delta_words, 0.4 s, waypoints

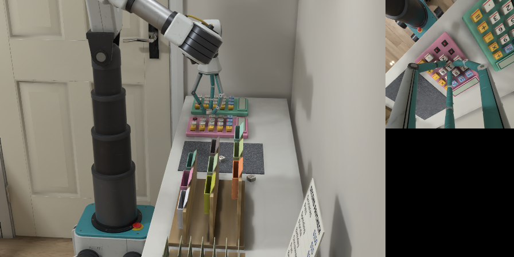R 57 785 1899, 0 100 0, 96 0 27, 22, tips 0 -17 199, 14 8 200, -16 9 199. Base. Camera 853, 0 41 91, 100 0 0

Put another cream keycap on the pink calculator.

R left 20 down 17 away 25 cw 5 close 15t500502499i496498499m504498499 B500500500
